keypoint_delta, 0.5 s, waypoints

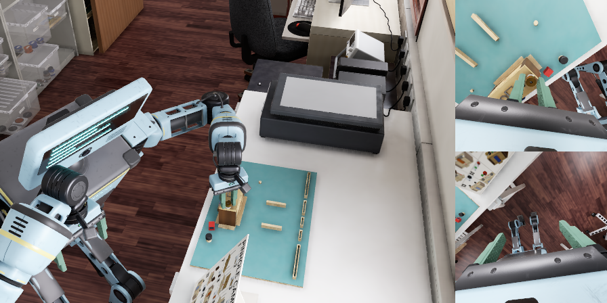R -326 924 732, 0 100 0, -62 0 -79, 110. L 17 1145 1097, 0 100 0, -93 0 -38, 25. Base. Camera 1257, 1 65 76, 100 -1 0

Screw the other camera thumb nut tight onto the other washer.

R500500500 L500502499538499473463499528
